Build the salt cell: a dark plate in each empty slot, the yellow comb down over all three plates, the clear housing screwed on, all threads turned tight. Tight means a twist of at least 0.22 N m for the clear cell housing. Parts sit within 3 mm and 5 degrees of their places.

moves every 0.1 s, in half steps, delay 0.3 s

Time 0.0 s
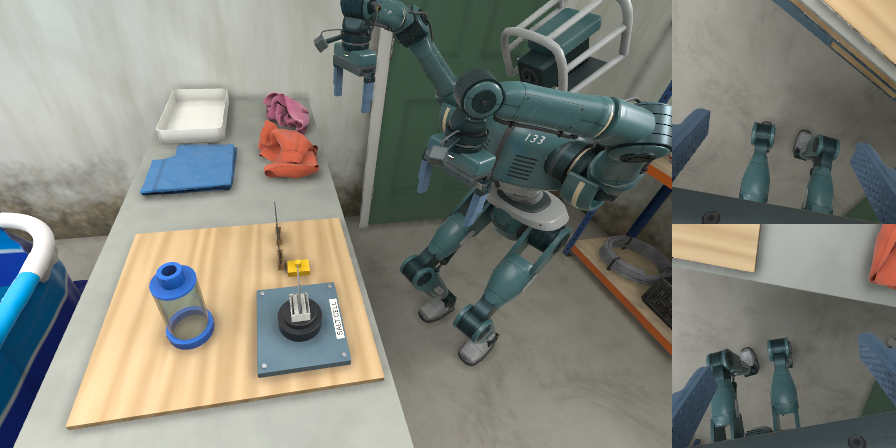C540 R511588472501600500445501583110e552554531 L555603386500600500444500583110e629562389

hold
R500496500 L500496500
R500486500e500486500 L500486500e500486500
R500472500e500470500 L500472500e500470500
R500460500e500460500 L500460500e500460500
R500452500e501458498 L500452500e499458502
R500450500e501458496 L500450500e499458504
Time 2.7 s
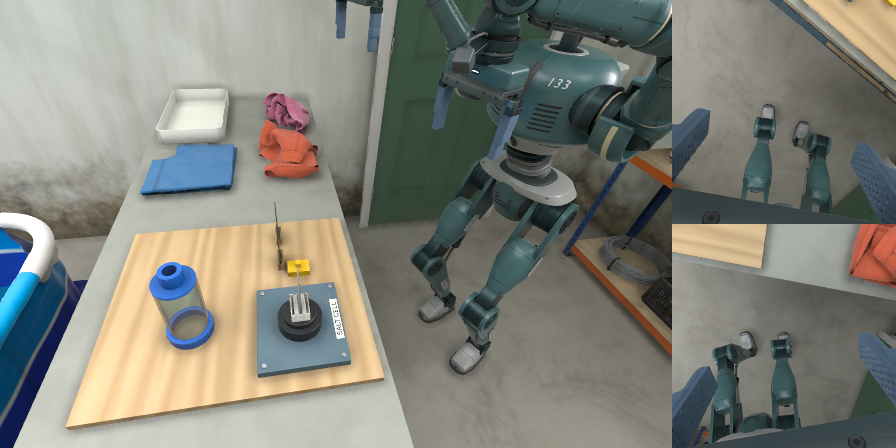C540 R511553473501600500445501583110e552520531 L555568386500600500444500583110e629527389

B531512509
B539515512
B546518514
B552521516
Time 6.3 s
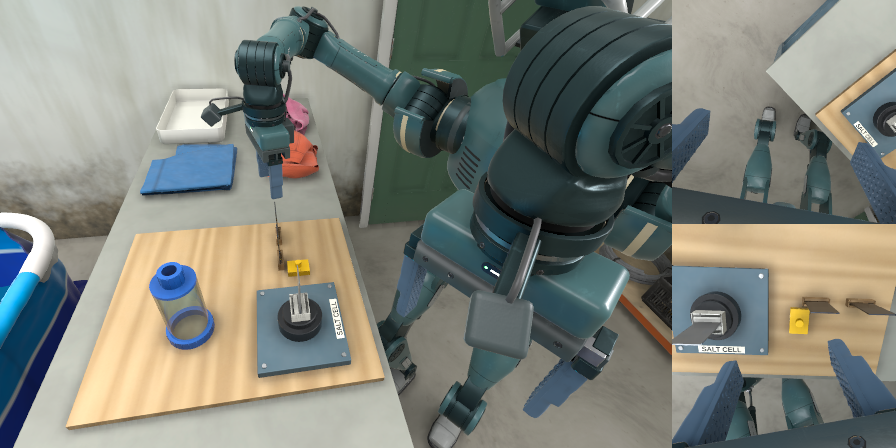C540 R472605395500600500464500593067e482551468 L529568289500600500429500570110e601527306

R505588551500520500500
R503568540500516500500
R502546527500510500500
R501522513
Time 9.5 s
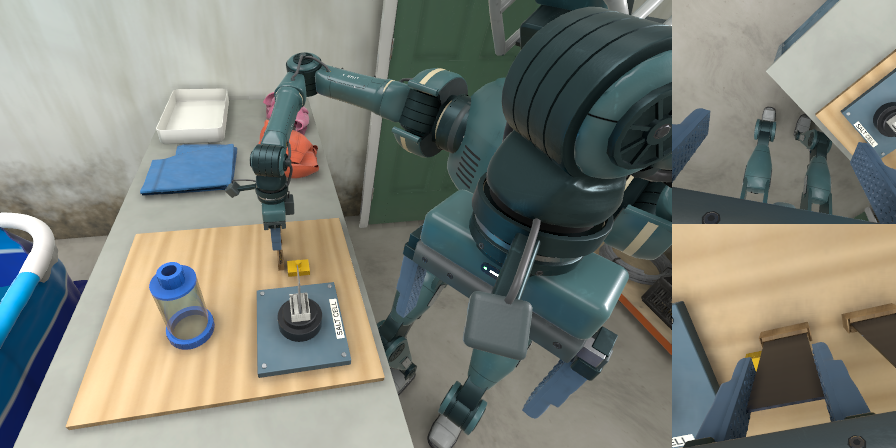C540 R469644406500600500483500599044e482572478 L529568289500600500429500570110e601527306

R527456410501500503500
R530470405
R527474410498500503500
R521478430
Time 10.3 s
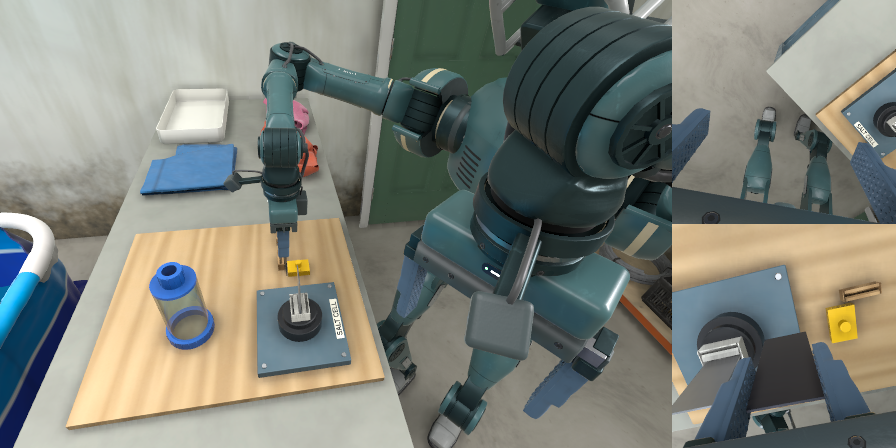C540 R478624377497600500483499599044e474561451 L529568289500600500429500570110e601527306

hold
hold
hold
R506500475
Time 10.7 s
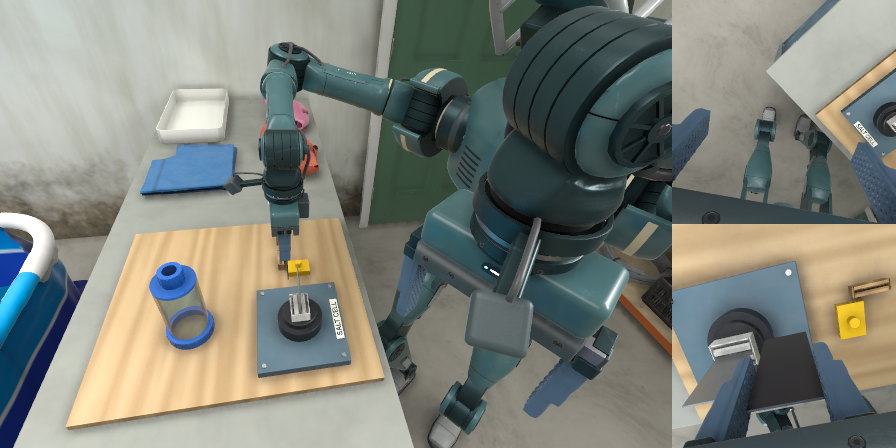C540 R478624376497600500483500599044e474561450 L529568289500600500429500570110e601527306

R513500447500498500500e498486444
R517500433e500484429
R518502435e503488433
R514508452e501500451
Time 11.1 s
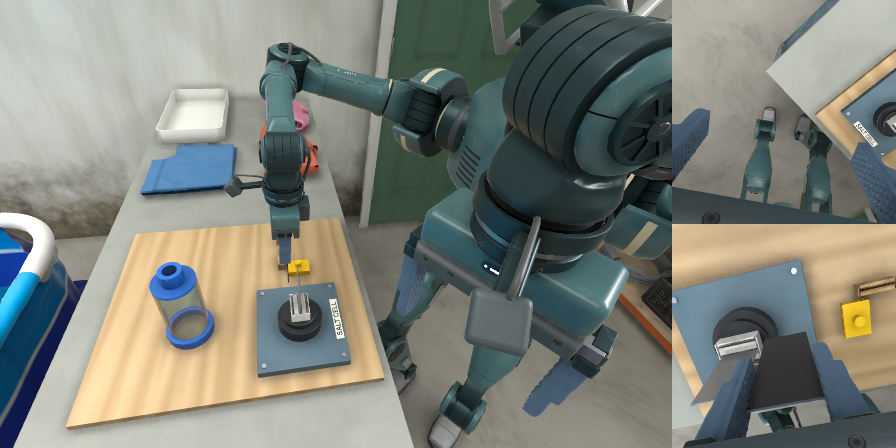C540 R479624371497600500482500598044e474560444 L529568290500600500429500570110e601527306

R508516472e499506471
R503522488
R499524497
R498524499
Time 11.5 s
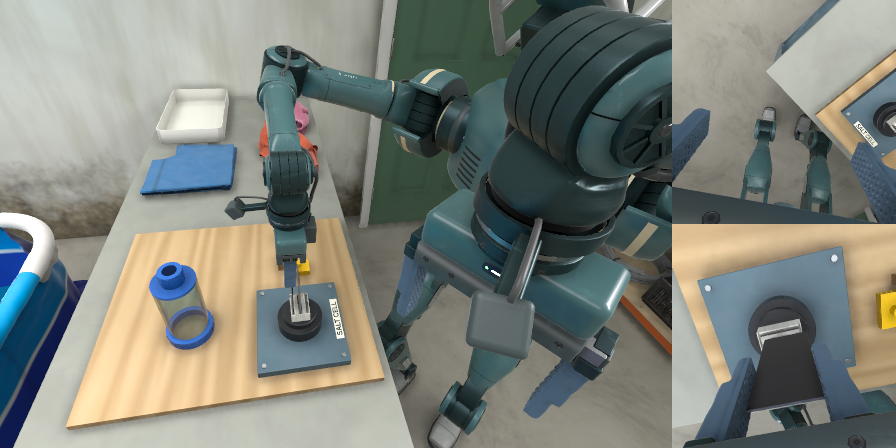C540 R482626360497600500482500598044e474559433 L529568289500600500429500570110e601527306

R500526500
R500528500
R500528500
R500518500
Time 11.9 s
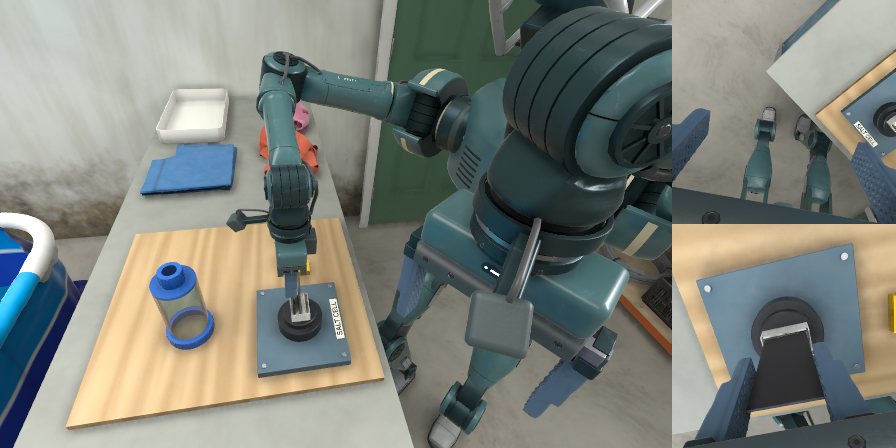C540 R482632359497600500482500598044e474561432 L529568289500600500429500570110e601527306

hold
hold
hold
R500502500501500498516
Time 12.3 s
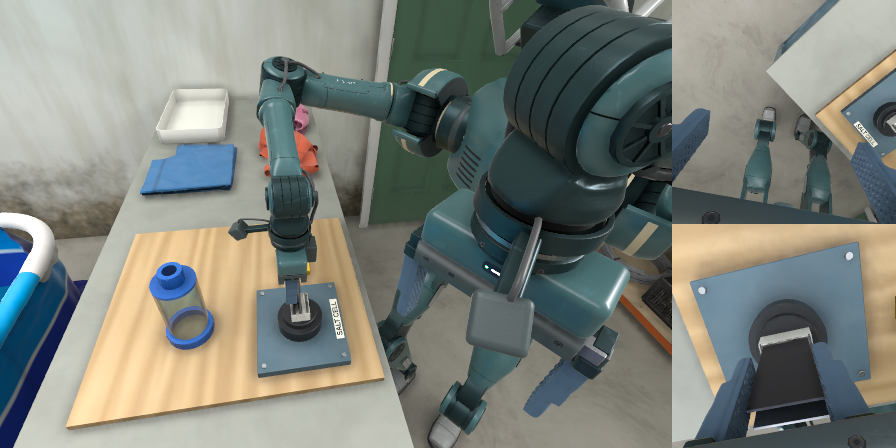C540 R482635359497600500482500598044e474563431 L529568290500600500429500570110e601527306

hold
R500500500
hold
hold
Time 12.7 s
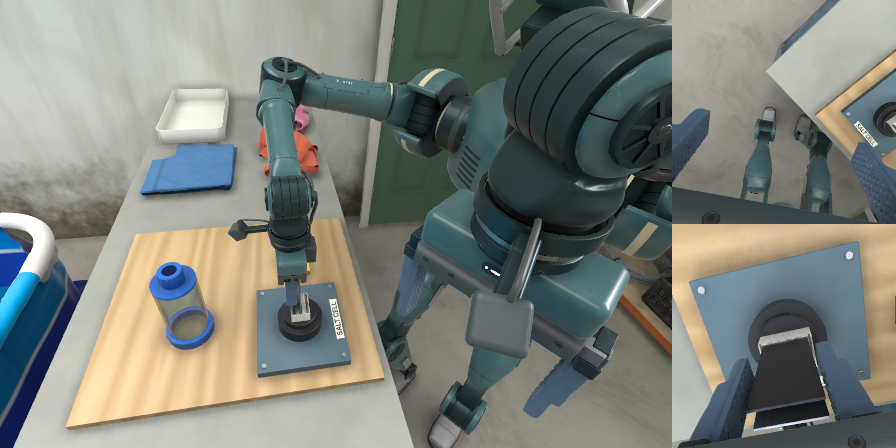C540 R482635359498600500482499598058e474563431 L529568289500600500429500570110e601527306

hold
hold
hold
R500470500
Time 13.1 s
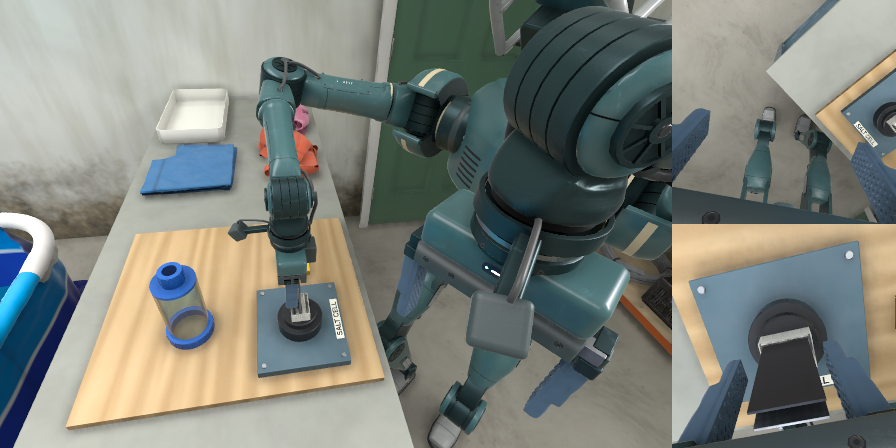C540 R482635359498600500482499598060e474563431 L529568289500600500429500570110e601527306

R500440504500500500507
R496426521
R491432544
R486466574e503490580
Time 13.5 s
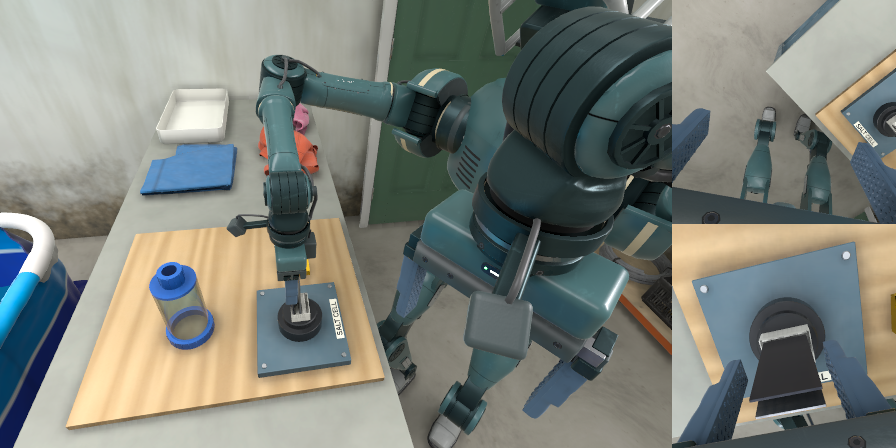C540 R482629360498600500482500598062e474561433 L529568289500600500429500570110e601527306

R480506599e505510600
R478524609501500498500e510528611
R479526610e518536609
R479526607501500498500e527542610
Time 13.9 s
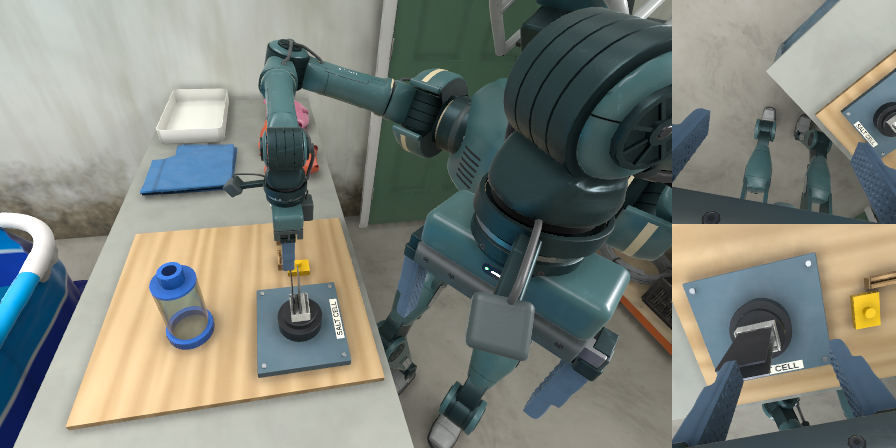C540 R479621375497600500482500598067e475559449 L529568289500600500429500570110e601527306

R478526609e537546609
R478526609e547544601
R479524610
R480524606501502498500
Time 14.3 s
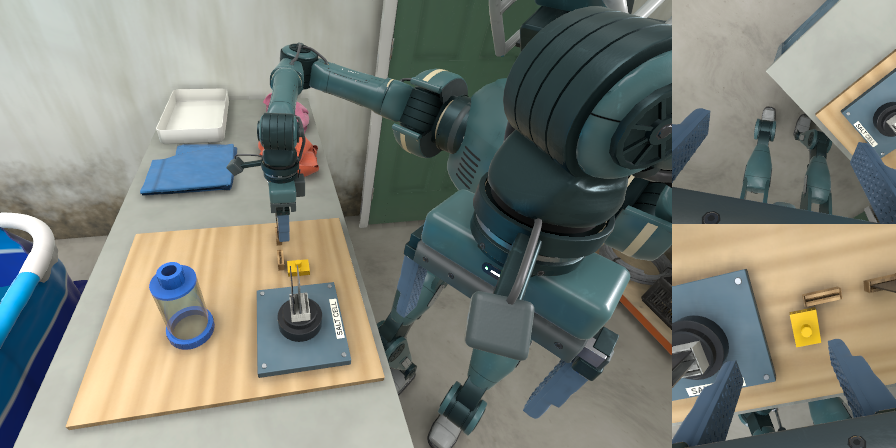C540 R474627399499600499482500598067e481568474 L529568289500600500429500570110e601527306

R481522597
R486516574
R491512551503500499500
R494506525
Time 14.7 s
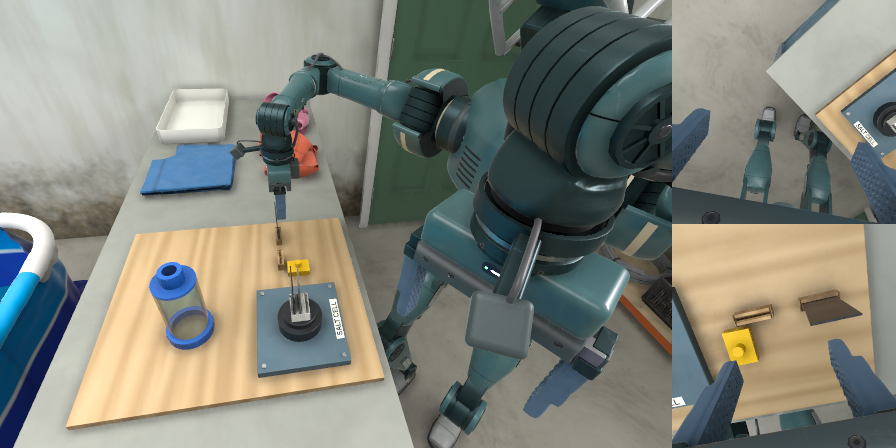C540 R470632422500600499483501598067e494579494 L529568289500600500429500570110e601527306

hold
R500500500
hold
R498504499500500500491
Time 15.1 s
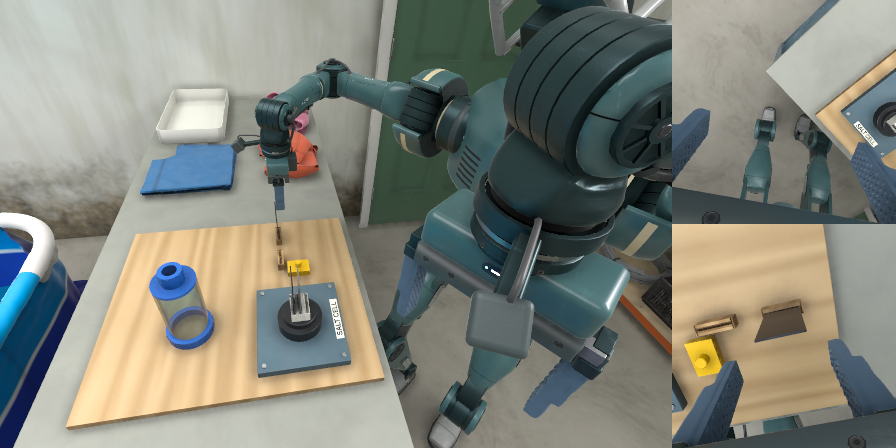C540 R469633429500600500483500598067e499581498 L529568289500600500429500570110e601527306

R492522497
R488540497
R491552499
R496554500
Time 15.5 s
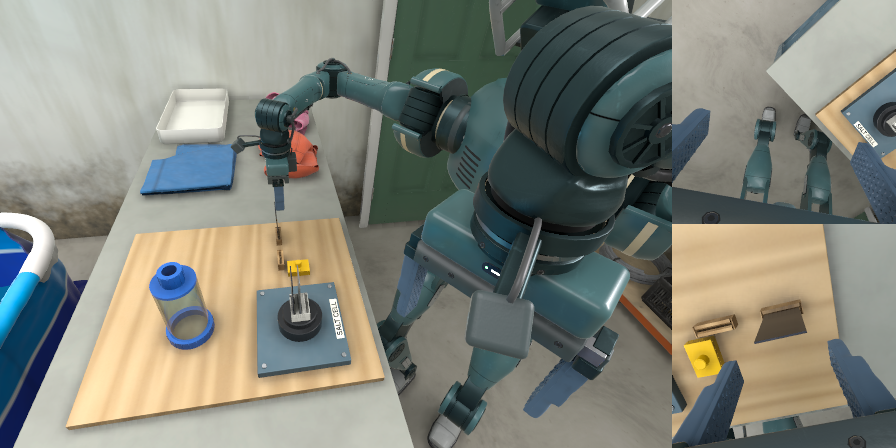C540 R468636429500600500483500598058e498581497 L529568289500600500429500570110e601527306

R500548500
R500540500500500500460
R500524500500500500460
R500506500499500502460
